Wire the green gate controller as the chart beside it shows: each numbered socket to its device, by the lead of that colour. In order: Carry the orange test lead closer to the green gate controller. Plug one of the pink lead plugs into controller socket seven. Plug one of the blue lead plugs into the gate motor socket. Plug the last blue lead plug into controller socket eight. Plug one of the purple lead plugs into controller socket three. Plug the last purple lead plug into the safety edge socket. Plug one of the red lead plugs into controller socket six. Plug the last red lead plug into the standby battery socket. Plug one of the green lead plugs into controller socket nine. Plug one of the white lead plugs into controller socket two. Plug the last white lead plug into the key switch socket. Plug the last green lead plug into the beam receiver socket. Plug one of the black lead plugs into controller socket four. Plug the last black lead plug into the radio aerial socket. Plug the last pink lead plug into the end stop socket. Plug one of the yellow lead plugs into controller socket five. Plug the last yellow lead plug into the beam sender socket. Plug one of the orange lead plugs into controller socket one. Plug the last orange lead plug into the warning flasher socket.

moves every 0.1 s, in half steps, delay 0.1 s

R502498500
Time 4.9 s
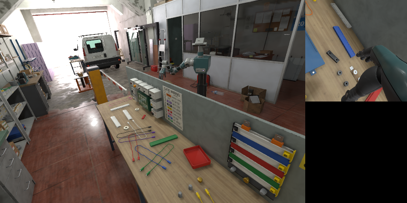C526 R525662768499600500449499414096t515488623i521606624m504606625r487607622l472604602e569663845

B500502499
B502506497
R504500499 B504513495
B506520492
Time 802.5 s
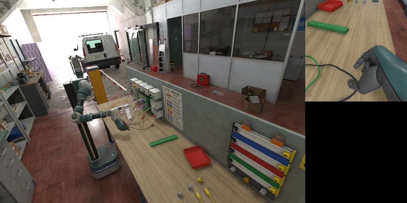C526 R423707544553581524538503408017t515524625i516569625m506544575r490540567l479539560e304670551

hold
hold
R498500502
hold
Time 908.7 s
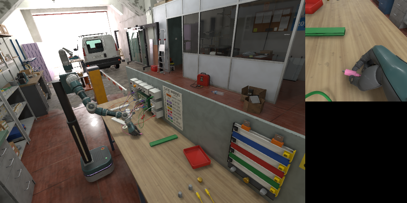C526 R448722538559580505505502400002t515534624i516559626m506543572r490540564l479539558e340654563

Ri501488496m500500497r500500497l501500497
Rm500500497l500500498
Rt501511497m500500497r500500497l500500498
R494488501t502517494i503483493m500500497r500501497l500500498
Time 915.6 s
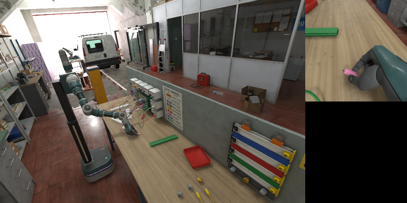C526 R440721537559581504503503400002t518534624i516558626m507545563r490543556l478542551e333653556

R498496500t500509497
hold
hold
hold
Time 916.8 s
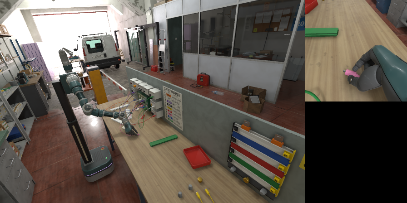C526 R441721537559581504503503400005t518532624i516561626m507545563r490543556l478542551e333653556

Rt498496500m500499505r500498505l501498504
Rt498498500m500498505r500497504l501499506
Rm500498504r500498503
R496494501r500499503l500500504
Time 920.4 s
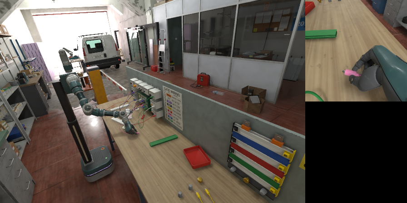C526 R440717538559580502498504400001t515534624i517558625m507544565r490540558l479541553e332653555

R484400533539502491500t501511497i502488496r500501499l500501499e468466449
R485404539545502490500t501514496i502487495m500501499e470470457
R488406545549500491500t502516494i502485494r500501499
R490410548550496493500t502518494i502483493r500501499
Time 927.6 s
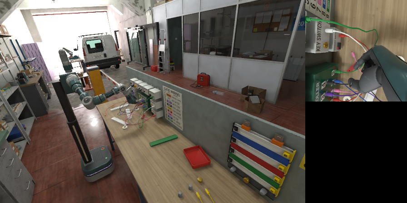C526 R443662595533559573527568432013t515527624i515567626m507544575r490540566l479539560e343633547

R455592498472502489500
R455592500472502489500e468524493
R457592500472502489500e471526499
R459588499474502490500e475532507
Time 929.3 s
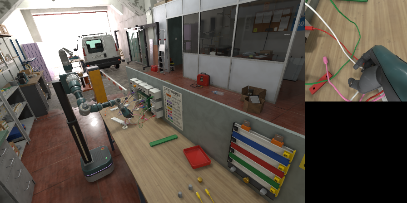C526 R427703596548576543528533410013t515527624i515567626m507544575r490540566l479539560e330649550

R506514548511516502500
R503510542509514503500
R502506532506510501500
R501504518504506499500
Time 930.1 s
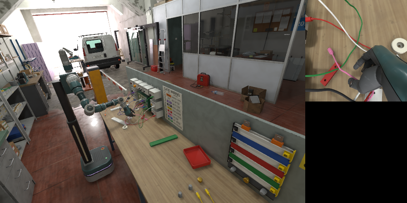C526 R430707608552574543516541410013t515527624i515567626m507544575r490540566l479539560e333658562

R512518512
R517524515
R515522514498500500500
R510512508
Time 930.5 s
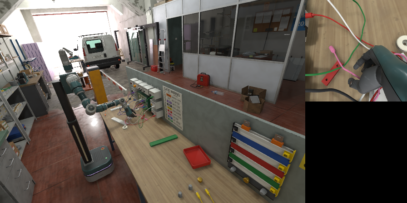C526 R433711610552574543516541410013t515527624i515567626m507544575r490540566l479539560e334659565

hold
hold
R496498501t500503500i500496500
Rt500505500i500494500
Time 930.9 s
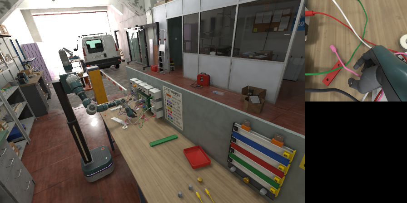C526 R434712610552574542516540410013t515527624i515566626m507544575r490540566l479539560e335660568

Rt500505500i500493500
Rt500504500i501493500
Rt500504500i501493500
Rt500504500i501493500
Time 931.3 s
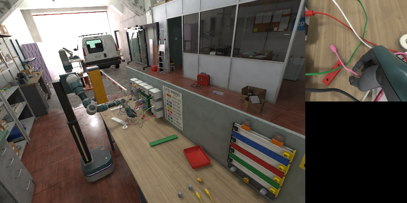C526 R434712610552574542516540410003t515533624i516558626m507544575r490540566l479539560e335660568

Rt500504500i501493499
Rt500505500i501493498
Rt500505500i501494498
Rt500505500
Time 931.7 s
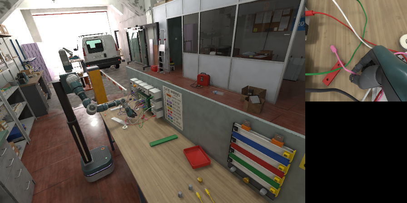C526 R434712610552574542516540410000t515537625i517550625m507544575r490540566l479539560e335660568

Rt500506500
Rt500507499
Rt500507499
Rt501504499i500499500
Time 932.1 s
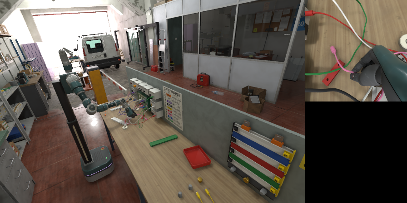C526 R434712610552574542516540410000t514540625i517551625m507544575r490540566l479539560e335660568

Rt501508497i501494498m500500498r500500499l500500499
Rt502514495i502488496m500500497r500500497l500500497
R496492499t502516494i503486494m500500497l501500497
R494474489m500500497r500500497e504484479
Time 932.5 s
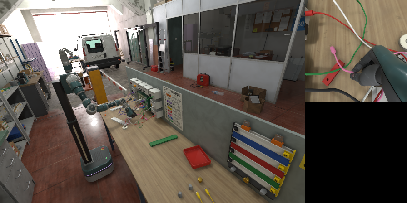C526 R434712610552574542516540410000t515541625i517551626m507544572r490540564l479539558e335660568

R492450479498500500500m500500497r500500497l501501497
R490428467m500500497
R489414459496502501500i499487495m500500497r500500497l500500498
R492408455494506499500m500500497r499500497l500500498
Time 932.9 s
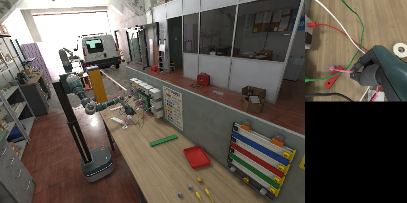C526 R432701605552575541515540409000t516542625i520551625m507544569r491540561l479540555e335656562

R496410454492508499500m500500497l500500498e509460462
R499412451492510499500m500500497r500501497l500501498
R500414445489512498500m500500497r500501498
R497424438487514498500l500501499
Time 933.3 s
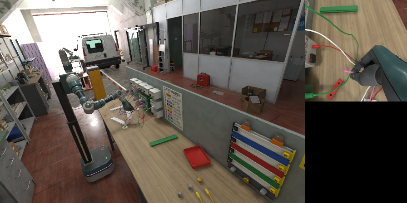C526 R432683594555576534510534407000t514542625i517551626m507544565r490541558l479540552e337648554

R493434428488516500500m500501498r500501499l500501499
R492448420486520500500e500460467
R490462412484524501500r500501499l500501499
R489474406484526501500r499501499
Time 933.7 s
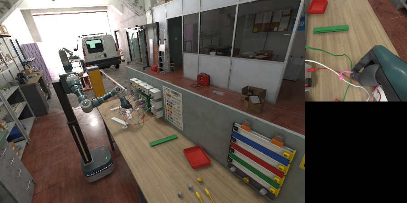C526 R431670578559579519498525403000t514542625i517551626m507545563r490542557l478541551e337640547

R488482409484524503500r499502499
R487488415484522503500
R487490427486520500500e495476481
R488492445490516500500
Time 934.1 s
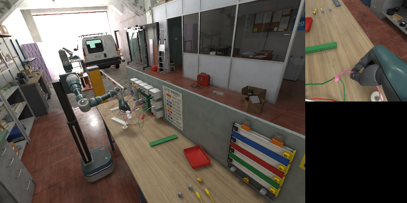C526 R430667559559581500481514403000t514542625i517551626m507545563r490543556l478542551e336635542

R492494465494510499500
R495498485496506501500
R497498496
hold
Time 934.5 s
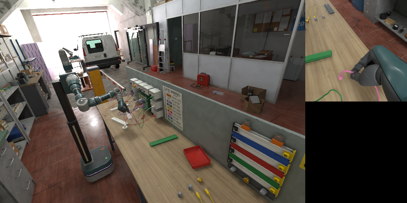C526 R429667552559581493474510404000t514542625i517551626m507545563r490543556l478542551e335632540

hold
hold
hold
hold
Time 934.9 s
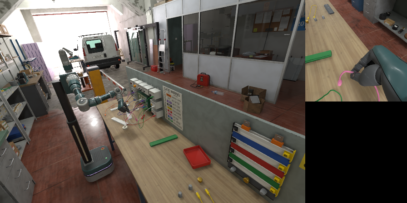C526 R429667552558581493474510404000t514542625i517551626m507545563r490543556l478542551e335632540

hold
hold
hold
hold
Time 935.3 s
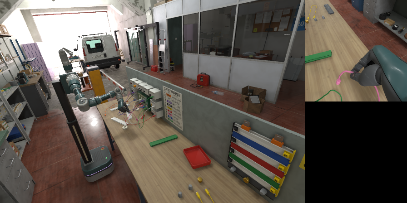C526 R429667552558581493474510404000t514542625i517551626m507545563r490543556l478542551e335632540

hold
hold
hold
hold
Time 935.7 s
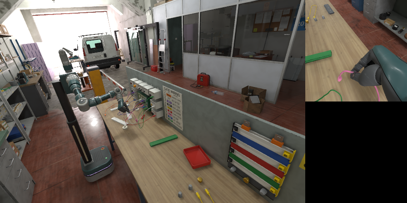C526 R429667552558581493474510404000t514542625i517551626m507545563r490543556l478542551e335632540

hold
hold
hold
hold
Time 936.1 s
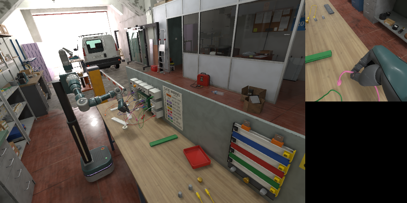C526 R429667552558581493474510404000t514542625i517551626m507545563r490543556l478542551e335632540

hold
hold
R498510490498498500500
R500526480498496500500
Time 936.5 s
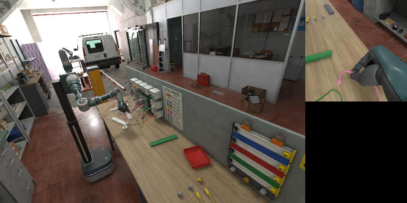C526 R429667552559581493475510404000t514542625i517551626m507545563r490543556l478542551e335632540

R500544467496496501500
R499554460494494499500
R497562462494494499500
R490566469496492501500e481510495
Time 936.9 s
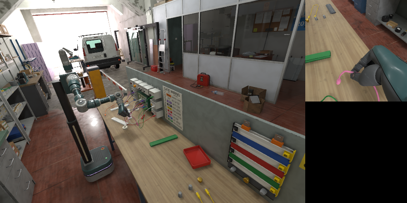C526 R430677544559581492478507403000t514542625i517551626m507545563r490543556l478542551e332633539

R482568481496492501500e479510496
R475568486496492499500e477514496
R466568494498492500500e473518497
R463566498500492500500e471518497
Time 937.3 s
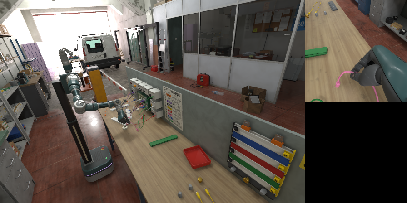C526 R427691540559581493484504401000t514542625i517551626m507545563r490543556l478542551e328636538

R458562503500492500500e469516495
R452558506498492500500e465518496
R453552508500492500500e456530502
R456544506500492500500e454532506
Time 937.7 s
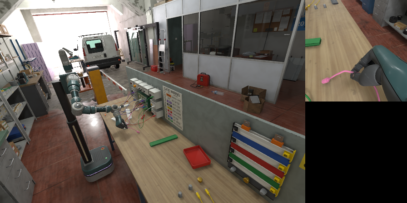C526 R418705541558581497490503401000t514542625i517551626m507545563r490543556l478542551e321640537

R464532504500494498500e466522504
R476520504500496498500e482508499
R488510502
hold
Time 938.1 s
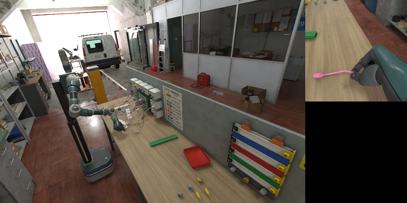C526 R412711542559581499494504400000t514542625i517551626m507545563r490543556l478542551e314644538

hold
hold
R496498503
R496500503t502514495
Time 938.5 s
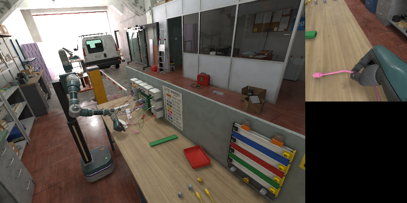C526 R412711542559581499493504400000t514542625i517551626m507545563r490543556l478542551e313644537

R494510501t502509497i501492497m500499503r500499502l500499501
R490522500t501502499i500498499m499499512r500497510l501497509e490518512
R486528500t501507498i500494498m500499510r500497509l501497508e486522515
R486526502t502509497i501492497m500500505r500500502l501500502
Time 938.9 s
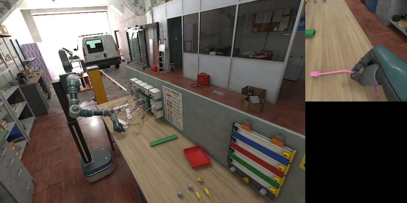C526 R411715542559581499493504400000t514542625i517551625m506543570r490541562l478539556e312646538

R492514501t502503499i501497499r500500501l500500501
R496504501t501493499i499507500m500500501r500500502
Rt501486500i498514500m500500502r500499503l500499502
Rt501486500i498515500r500500502l501500502
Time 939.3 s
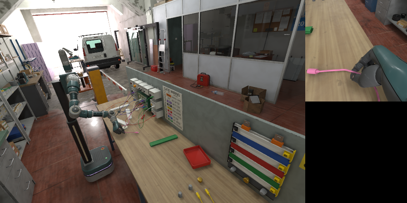C526 R410717542559581499493504400000t515539624i517554625m506544573r490540565l478539558e311648540

Rt500491500i499510500
hold
Ri500501500
R500496502
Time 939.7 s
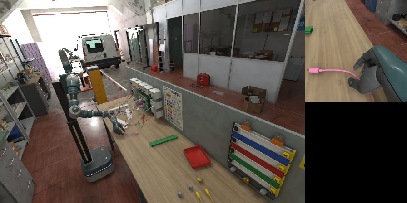C526 R410717542559581499493504400012t515527624i515566625m507544574r490540566l479539560e311648540

R513488502
R527478503
R543474504500496500500
R554476507500492500500
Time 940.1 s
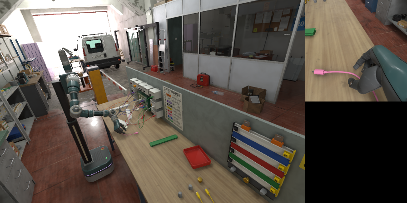C526 R414714542559581499494504400013t515527624i515566625m507544574r490540566l479539560e313648540

R563484509500486500500
R565492509498482502500e545492512
R554498507500482500500
R538498505500486500500
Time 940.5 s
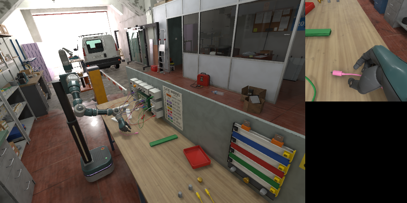C526 R427712544558581505504503400013t515527624i515566625m507544574r490540566l479539560e321647543

R515498503
R502496502
hold
hold
hold
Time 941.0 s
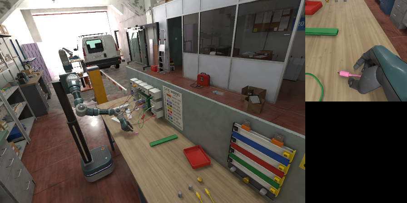C526 R431712544558581508509503400013t515527624i515566625m507544574r490540566l479539560e324647544

hold
R498500502
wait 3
R506506499500494498500t500502500i500498500
R517516495498488498500t501506499i501493499m500500498r500500498l500500498
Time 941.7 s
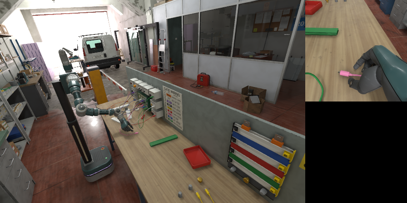C526 R431712544558581508509503400013t515527624i515566625m507544574r490540566l479539560e324647544

R525528493498486498500t500501500i499500500m499500500r501500500l499500500
R526534495498488498500i500502500m500500501r500500501l500500501
R516534499500492498500r500500501l500500501
R508526501i500501500
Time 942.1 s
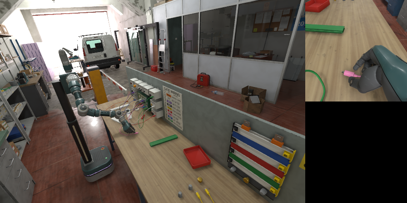C526 R436718543558581512517502402009t515529624i515564625m506544574r490540566l478539559e327649548

R500518502t500499500
R498510502
hold
hold
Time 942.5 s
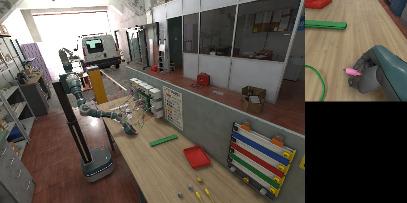C526 R437722543558580513519502402011t515528624i515565625m507544575r490540566l478539560e328652551

Rt500502500i500499500
Rt500504500i500497500
hold
Rt500504500i500496500
Rt500503500i500496500
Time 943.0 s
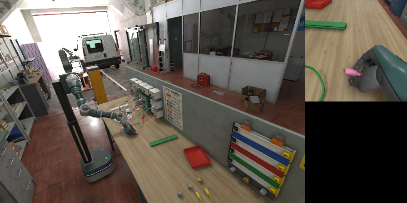C526 R437722543558580513519502402008t515531624i516564625m507544575r490540566l478539560e328652551

Rt500503500i500495500
Rt500503500i500495500
Rt500504500i500499500
Rt500503499i500495498m500500499
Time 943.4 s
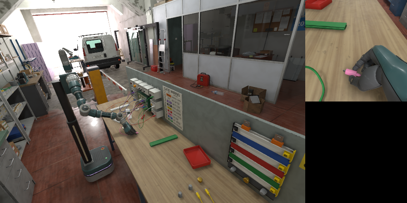C526 R437722543558580512519502402003t515534624i516561626m507544575r490540566l478539560e328652551

R496502503t500506498i501491497m500500497r500500497l501501498
Rt501510497i502487496
Rt501510497i502489497m500500497r500500497l501500497
Rt501511497i502489497m500500497r500500497l501500497
